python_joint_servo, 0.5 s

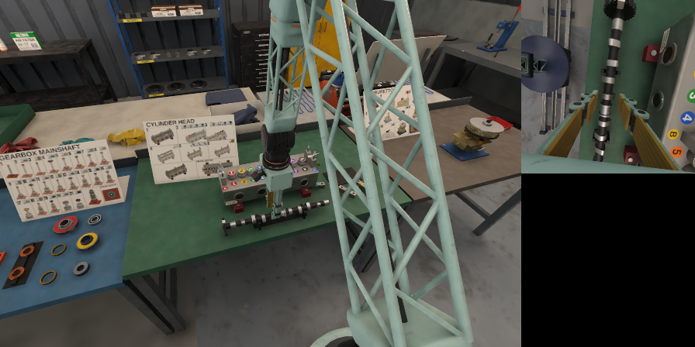R joints 2 40 130 1 10 87, 602 -20 890, -1 0 -100, 100 1 -1, 48. Torso joints 186. Base. Head -16 43. Camera 59 187 1621, 70 -20 -68, -27 -96 0
arm.servo_j([0.037, 0.696, 2.275, 0.014, 0.177, 1.514])
arm.gripper.move(0.048)
torso.move(0.186)
base.move(0.000, 0.000, 0.000)
head.move(-0.279, 0.753)

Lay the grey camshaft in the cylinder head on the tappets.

arm.servo_j([0.037, 0.749, 2.272, 0.022, 0.129, 1.506])
arm.gripper.move(0.020)
